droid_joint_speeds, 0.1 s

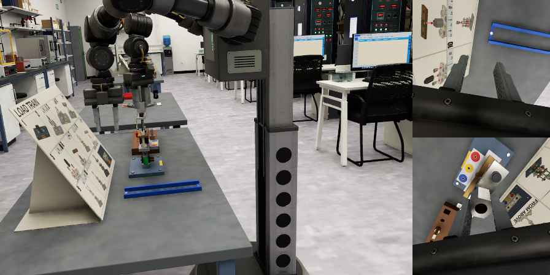R joints 114 -5 -117 113 -55 12 -110, 403 3 1011, 0 0 -100, 69 72 0, 30. L joints 109 34 -122 110 -65 8 -108, 499 264 991, 0 0 -100, -100 2 0, 42. Torso joints 794. Base. Camera 351 1436 1242, -13 -96 -25, -99 14 -5

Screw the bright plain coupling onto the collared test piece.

[-0.17, 0.12, 0.21, -0.04, -0.24, -0.02, 2.07, 1.00, 0.00, 0.00, 0.00, 0.00, 0.00, 0.00, 0.00, 0.62, -0.001, 0.000, 0.000, 0.00]
